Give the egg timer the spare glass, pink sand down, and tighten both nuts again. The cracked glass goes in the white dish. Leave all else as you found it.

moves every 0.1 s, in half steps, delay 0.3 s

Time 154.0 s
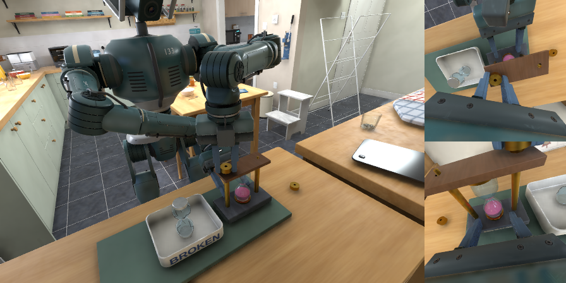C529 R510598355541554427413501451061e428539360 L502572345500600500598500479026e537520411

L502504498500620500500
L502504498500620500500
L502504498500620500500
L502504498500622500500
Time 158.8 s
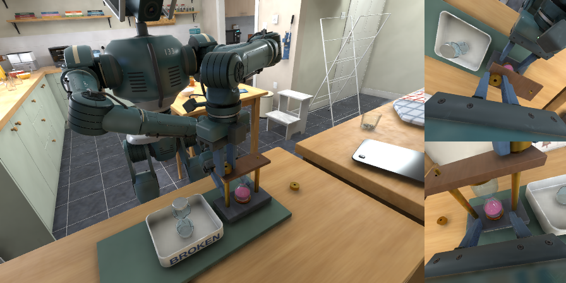C529 R510598355541554427413501451061e428539360 L502573345500600500583500556025e537519411

L500502498500600500500
L500502498500602500500
L500502498500600500500
L500502498500600500500
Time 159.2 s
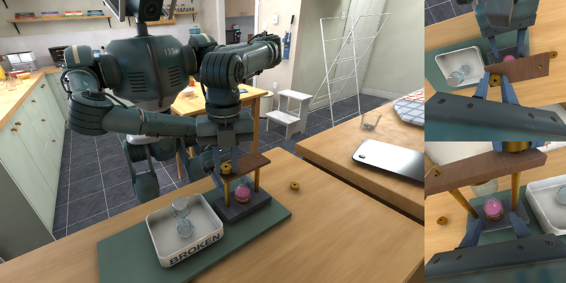C529 R510598355541554427413501451061e428539360 L502573345500600500599500486025e537520411

L500502498500590502500
L500502498500556502500
hold
L500502498500502500500
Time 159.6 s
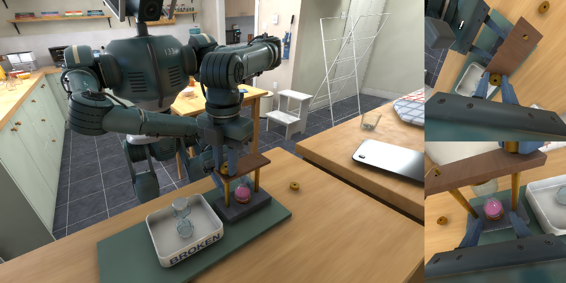C529 R510598355541554427413501451061e428539360 L502573345500600500565500424025e537521411

hold
L500502498500504500500
L500502498500522500500
L500502498500540500500
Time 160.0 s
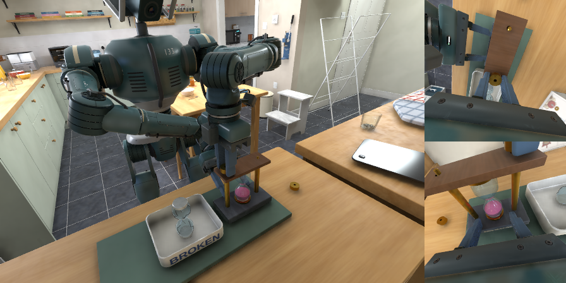C529 R510598355541554427413501451061e428539360 L502573345500600500552500414025e537521411

L500502498500548500500
L500502498500548500500
L500502498500548500500
L500502498500548500500
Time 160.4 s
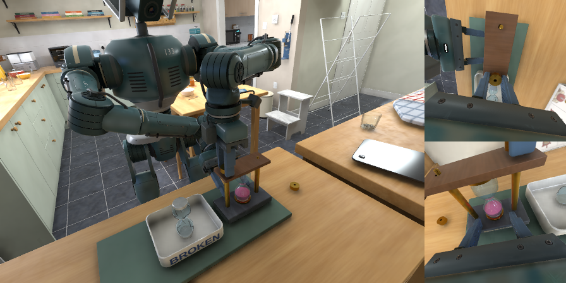C529 R510598355541554427413501451061e428539360 L502573345500600500530500404025e537521411

L500502498500548502500
L500502498500548502500
R500502498500500500500 L500502498500500500500
hold
